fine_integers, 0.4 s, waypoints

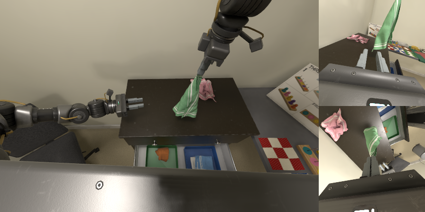R 458 -128 764, 6 13 -99, -98 20 -4, 1. L 471 112 534, 26 -96 -8, -96 -26 2, 26. Base. Camera 120 3 1050, 54 2 -84, 4 -100 0
45761,-12796,76364,-19090,23281,863,126,47099,11247,53389,14762,-11084,13407,2567,0,0,0

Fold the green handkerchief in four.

45593,-12580,76310,-22259,20260,683,30,47694,11032,53233,14453,-11206,13115,2267,-18,-1,-2
